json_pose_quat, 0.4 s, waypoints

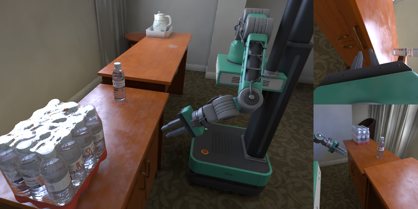R 368 530 704, 77 -9 -63, 61 -16 77, 24. Camera 267 1168 1228, 19 -83 -52, -97 -24 3
{"arm": {"position": [0.368, 0.530, 0.704], "rotation": [0.308, 0.702, 0.569, 0.299], "gripper": 0.024}}

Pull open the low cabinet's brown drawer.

{"arm": {"position": [0.363, 0.568, 0.667], "rotation": [0.331, 0.624, 0.625, 0.332]}}
